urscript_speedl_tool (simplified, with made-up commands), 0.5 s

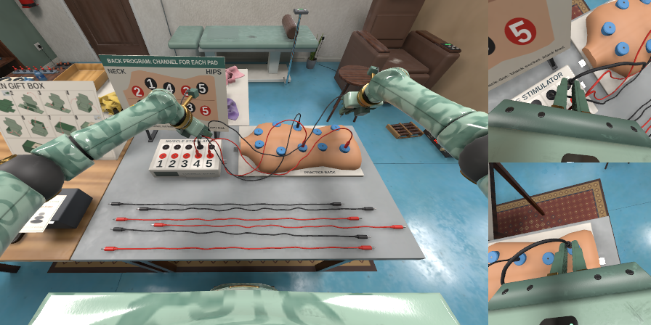R 389 430 578, 0 83 56, 100 -1 2, 10. L -135 457 485, 39 83 39, 71 0 -70, 10. Base. Head 0 53. Camera 594, 0 79 61, 100 0 0

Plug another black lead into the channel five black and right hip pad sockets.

right: speedl(in_tool([-0.030, 0.000, 0.043, 0.00, 0.01, 0.02]), a=5)
right: rq_move(255)
left: speedl(in_tool([-0.026, 0.001, 0.037, 0.00, 0.02, 0.00]), a=5)
left: rq_move(255)
set_base([0.000, 0.000, 0.000])
set_head([0.00, 0.00])
